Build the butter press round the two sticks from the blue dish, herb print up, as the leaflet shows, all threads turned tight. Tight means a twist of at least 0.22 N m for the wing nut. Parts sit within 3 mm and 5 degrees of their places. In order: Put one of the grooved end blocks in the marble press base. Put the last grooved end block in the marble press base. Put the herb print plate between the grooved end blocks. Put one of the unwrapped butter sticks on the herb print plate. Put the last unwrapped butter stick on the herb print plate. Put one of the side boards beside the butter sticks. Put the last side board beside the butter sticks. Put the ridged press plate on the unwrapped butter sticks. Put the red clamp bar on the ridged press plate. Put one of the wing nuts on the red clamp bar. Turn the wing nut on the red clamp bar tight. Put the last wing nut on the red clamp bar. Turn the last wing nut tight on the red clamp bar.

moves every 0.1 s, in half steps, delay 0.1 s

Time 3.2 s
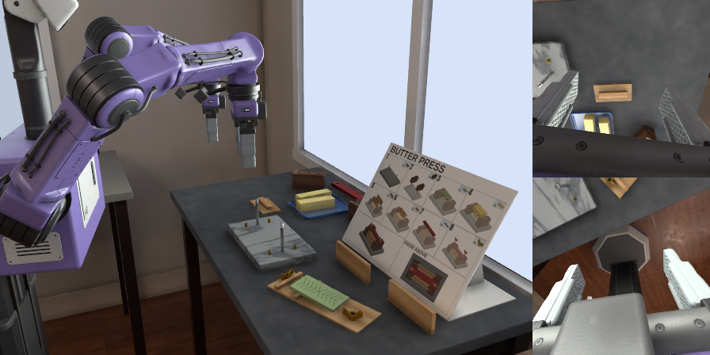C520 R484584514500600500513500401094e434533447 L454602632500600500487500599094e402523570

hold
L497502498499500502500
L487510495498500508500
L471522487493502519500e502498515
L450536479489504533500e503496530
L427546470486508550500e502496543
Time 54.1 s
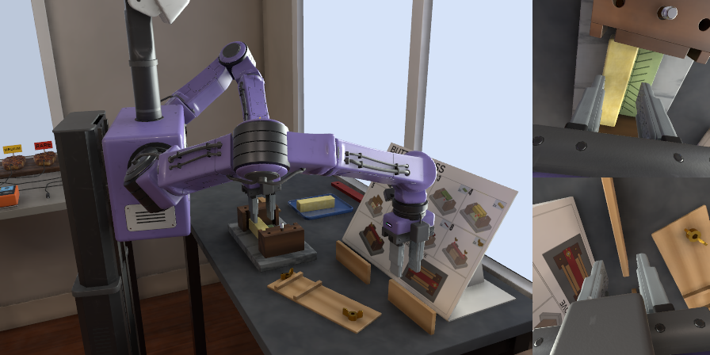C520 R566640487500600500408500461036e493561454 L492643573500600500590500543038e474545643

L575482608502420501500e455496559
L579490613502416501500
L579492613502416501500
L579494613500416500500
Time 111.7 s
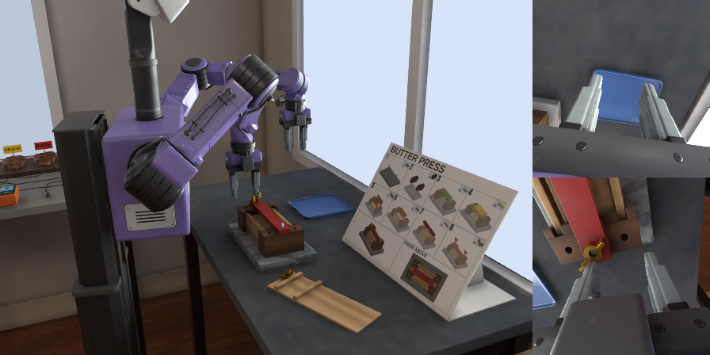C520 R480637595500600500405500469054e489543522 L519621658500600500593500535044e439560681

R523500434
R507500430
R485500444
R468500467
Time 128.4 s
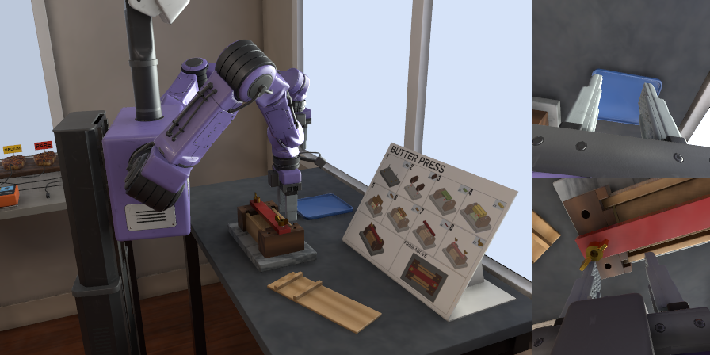C520 R507636556500600500476500597054e486533490 L520621658500600500593500535044e439560681

R429500486
R432500504
R452500522
R479500539
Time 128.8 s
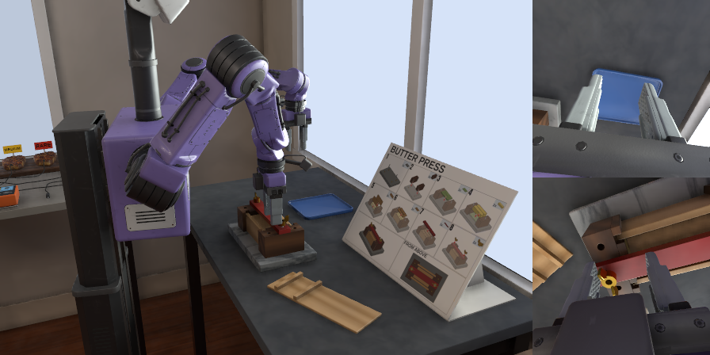C520 R497636553500600500476500597054e483531488 L519621658500600500594500535044e439560681

R508500545
R534500541
R553500532
R570500516e518516513
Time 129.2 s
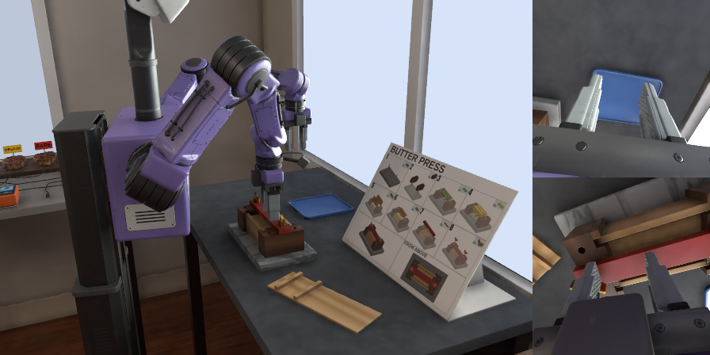C520 R498637560500600500476500597054e484532493 L519621658500600500594500535044e439560681

R562502493
R547502477
R518500462
R492500455
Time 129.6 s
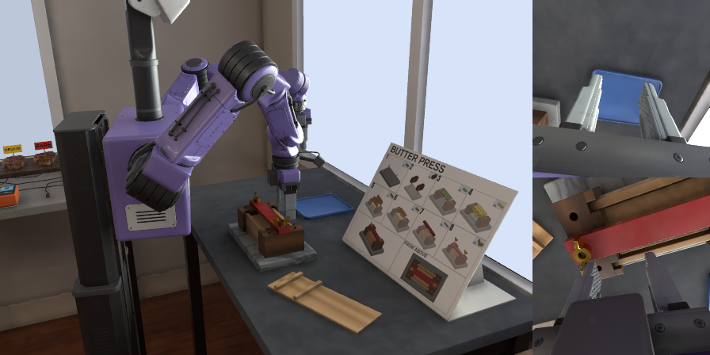C520 R507637559499600500476500597053e487534493 L520621658500600500593500535044e439560681

R465500458
R442500468
R429500486
R432500504
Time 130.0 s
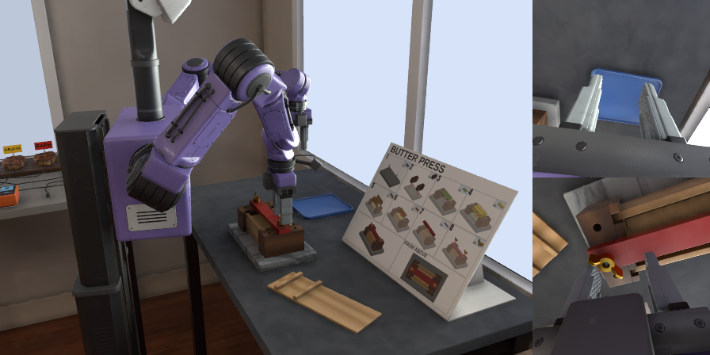C520 R502637553500600500476500597054e485532488 L520621658500600500594500535044e439560681

R452500522
R479500539
R508500545
R534500541e514512534
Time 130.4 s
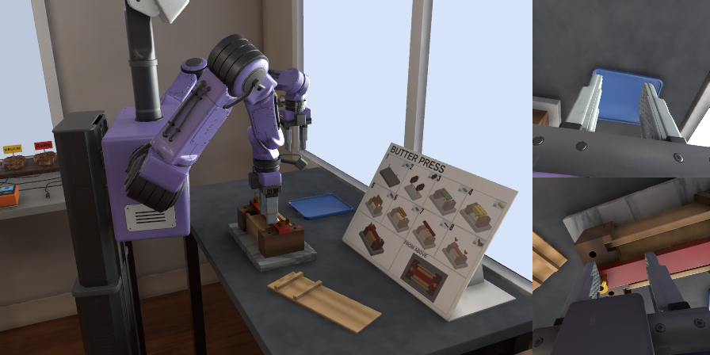C520 R495637556500600500476500597054e483531490 L520621658500600500594500535044e439560681

R554500530
R570500516
R564502494
R547502477
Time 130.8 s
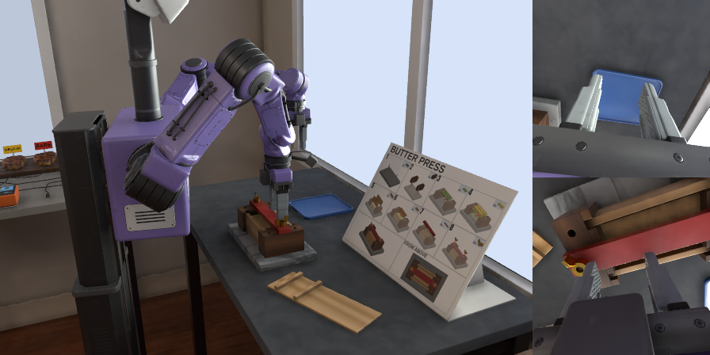C520 R503637561499600500476500597054e486533494 L519621658500600500593500535044e439560681

R518500462
R491500457
R465500458
R443500466
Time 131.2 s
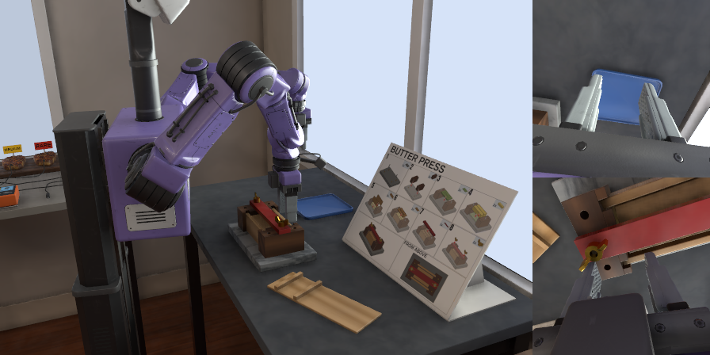C520 R507637556500600501476499597054e487534490 L520621658500600500593500535044e439560681

R428500485
R431500503
R452500522e489490526
R479500539
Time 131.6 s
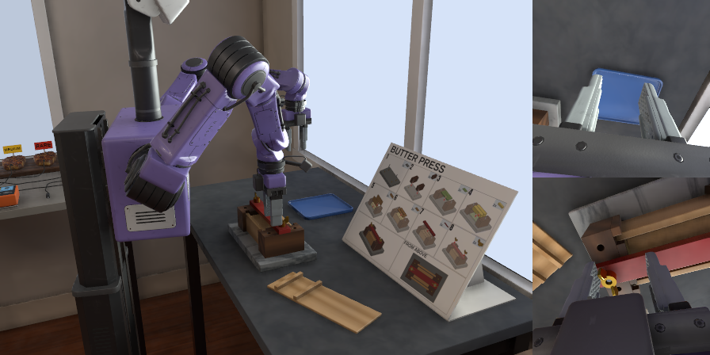C520 R497637553500600500476500597054e483531488 L519621658500600500594500535044e439560681

R508500545
R533500543
R554500530
R570500516
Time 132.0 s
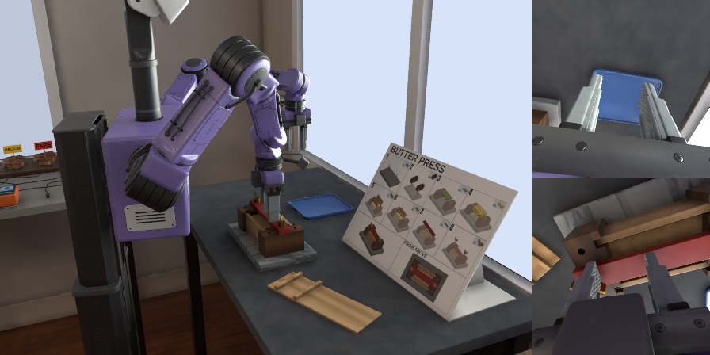C520 R497637560500600499476500597054e484532493 L519621658500600500594500535044e439560681

R564502494
R545502476
R516500461
R492500458
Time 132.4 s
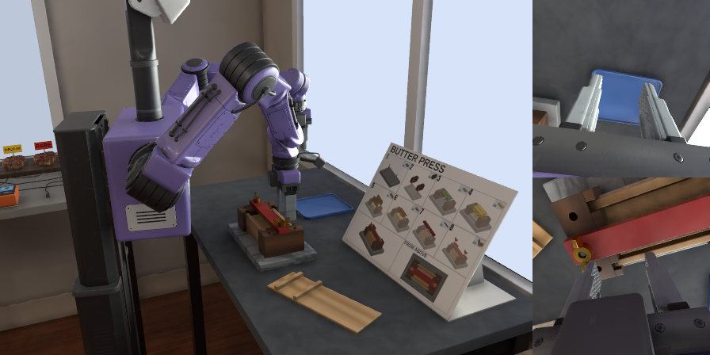C520 R507637559499600500476500597053e488535493 L520621658500600500593500535044e439560681

hold
R491500476
R505500473
R508500467
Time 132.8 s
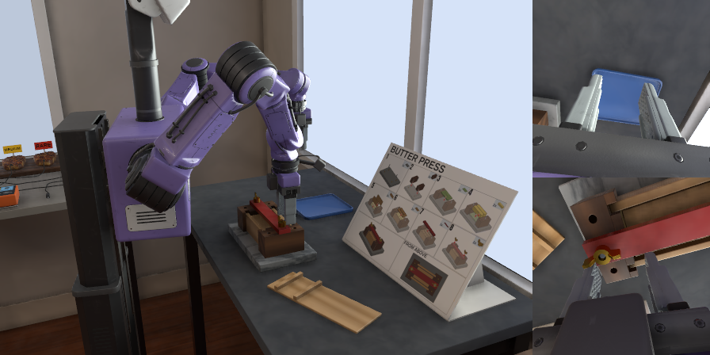C520 R506637554500600500476500597054e486534489 L520621658500600500594500535044e439560681

R495500469e488492481
R480500479
R474500489
R477500496
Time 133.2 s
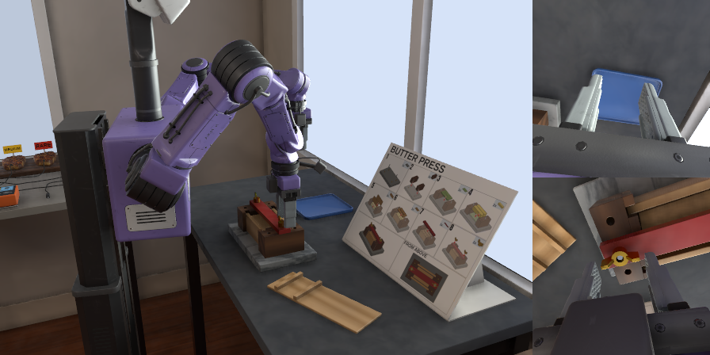C520 R505638549500600500476500597054e485533485 L520621658500600500594500535044e439560681

hold
hold
hold
hold
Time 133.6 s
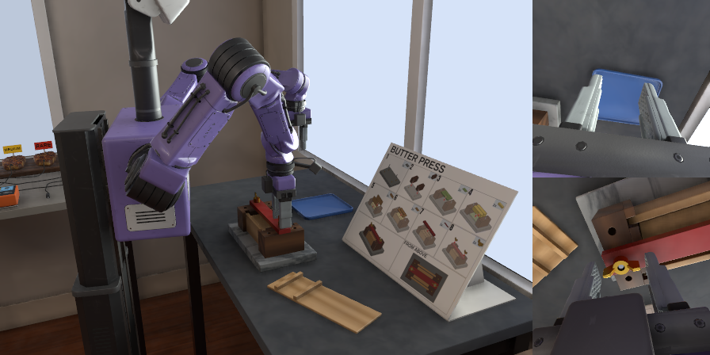C520 R503637549500600500476500597054e484532485 L520621658500600500594500535044e439560681

hold
R500506500500488500500
R500512500500480500500
R500512500500480500500
hold
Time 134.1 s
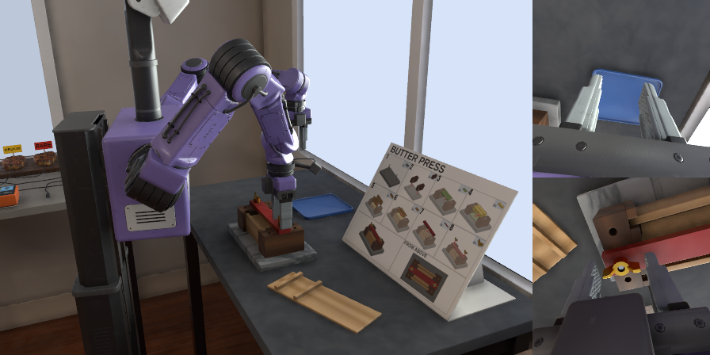C520 R503638549500600500471500596054e485533485 L520621658500600500594500535044e439560681

hold
hold
R498500499500500500460
R500500500500500500460
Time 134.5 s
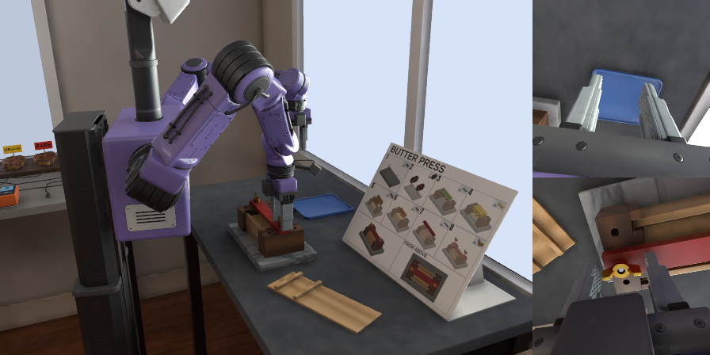C520 R503639549500600500466500594054e485533485 L520621658500600500594500535044e439560681

R500500500500500500460
R500500500500500500490
R500500500500508500490
R500500500500544500490
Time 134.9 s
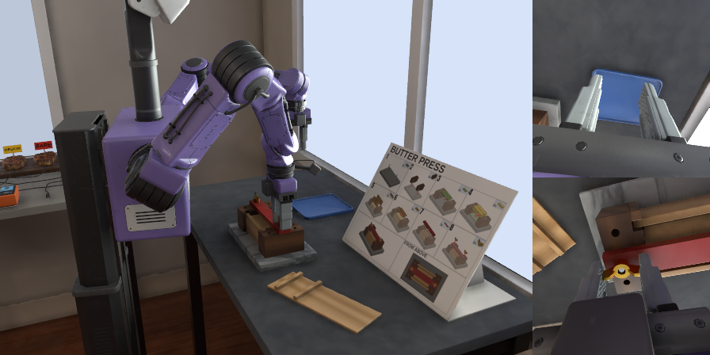C520 R503639549500600500466500594041e485533485 L520621658500600500594500535044e439560681

R500500500500586500500e483484520
R500500500500618500500
R500500500500630500500
R500500500500634500500e469474535
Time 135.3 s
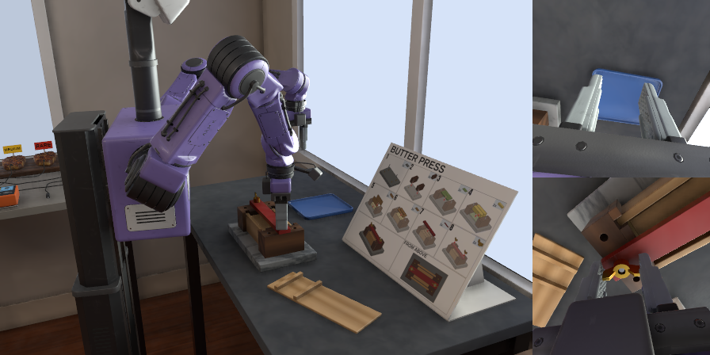C520 R503639549500600500515500599041e483531487 L520621658500600500594500535044e439560681

R500500500500630500500
R500500500500614500500
R500500500500592500500
R500500500500576500500e487492513
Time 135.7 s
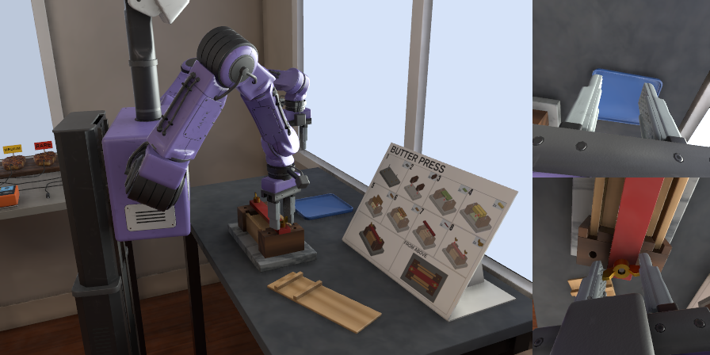C520 R503639549499600500577500564041e478527493 L520621658500600500594500535044e439560681

R500500500500570500500e493496508
R500500500500568500500e501502498
R500500500500564500500e501502498
R500500500500546500500
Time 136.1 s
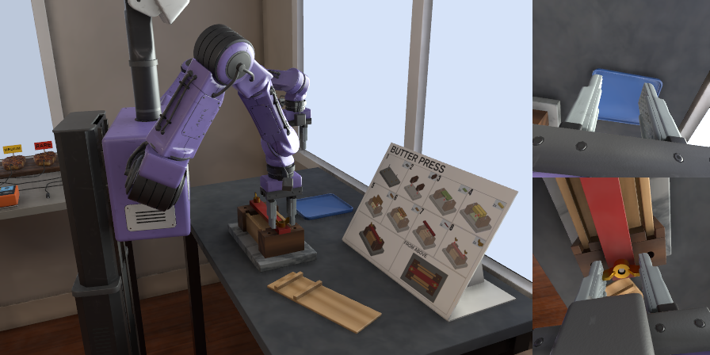C520 R503639549500600500596500528041e477526494 L520621658500600500594500535044e439560681

R500500500500526500500
hold
hold
hold
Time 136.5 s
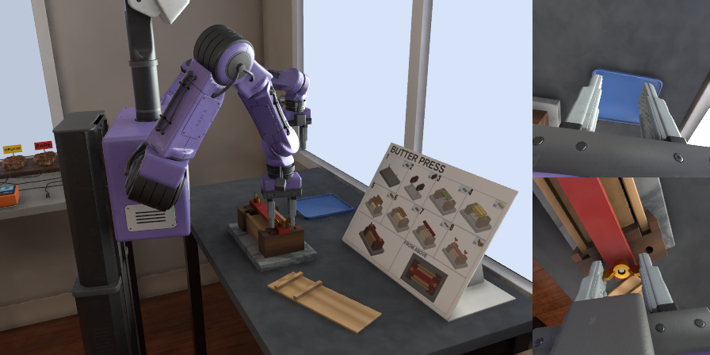C520 R503639549500600500599500514041e477526494 L520621658500600500593500535044e439560681

R500500500500502500513
hold
hold
hold
hold
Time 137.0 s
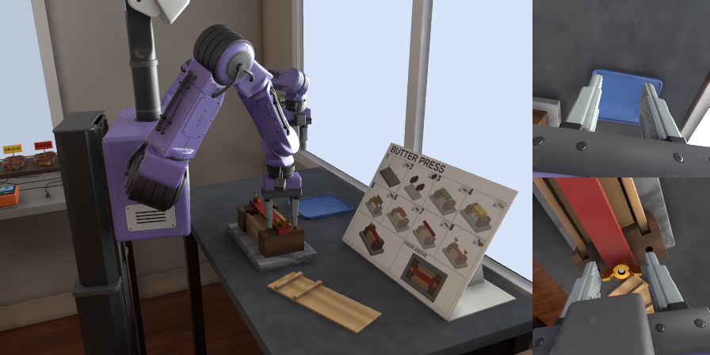C520 R503639549500600500599500513054e477526494 L520621658500600500594500535044e439560681

hold
R500496500
R502474497
R506448490
R523426462e481494423
R541416431e477500398
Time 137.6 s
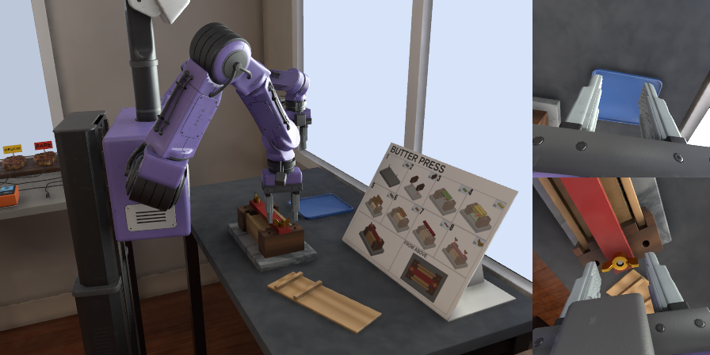C520 R504634548500600500599500513054e475525492 L520621658500600500594500535044e439560681

R557418401e481514377
R566424386500500500540e481528372
R567430384e488544372
R564436389e493554384
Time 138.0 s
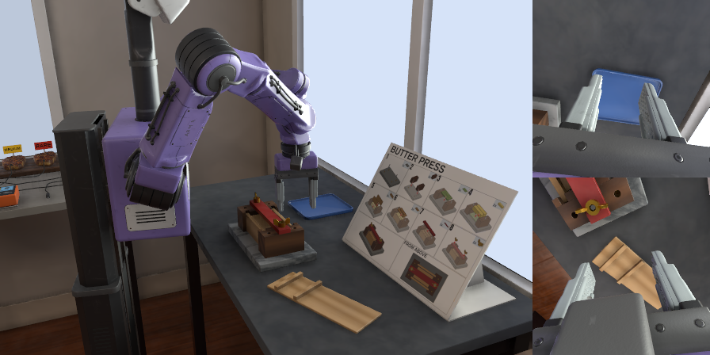C520 R513620532500600501599500513084e471527473 L520621658500600500594500535044e439560681

R553448408e496552409
R539462430e499542436
R523478458e502526466
R511490481
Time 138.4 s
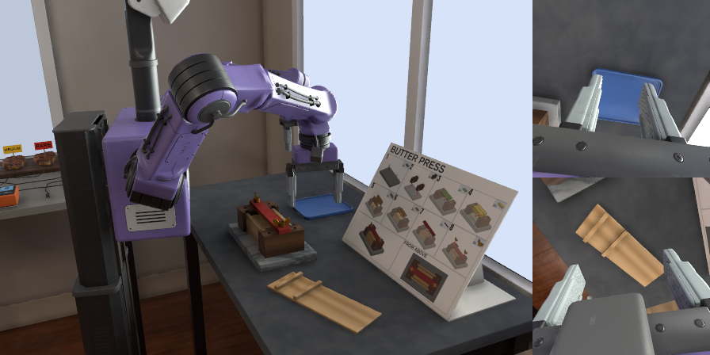C520 R522612518500600502599500513094e470535455 L520621658500600500594500535044e439560681

hold
hold
hold
hold
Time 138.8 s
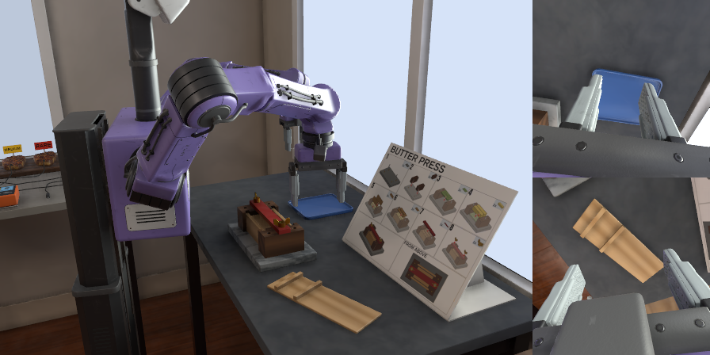C520 R523611516500600501599500513094e470537453 L520621658500600500594500535044e439560681

hold
hold
hold
hold
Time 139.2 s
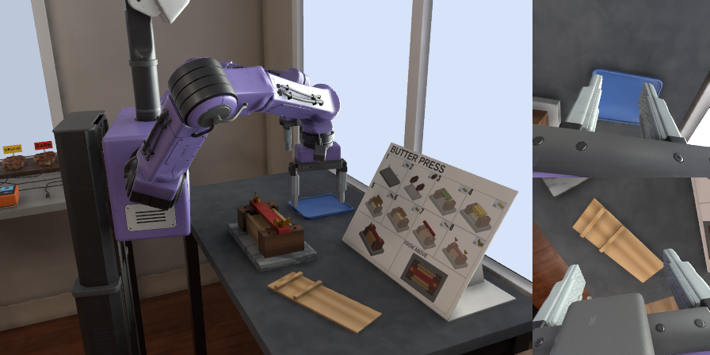C520 R523611516500600501599500513094e470536453 L520621658500600500594500535044e439560681

hold
hold
hold
hold
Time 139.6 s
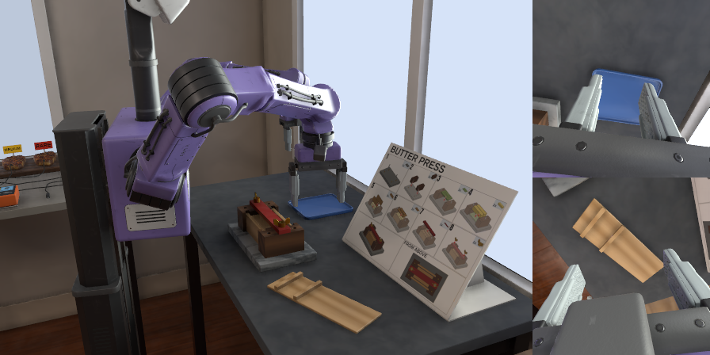C520 R523611516500600501599500513094e470536453 L520621658500600500594500535044e439560681

done
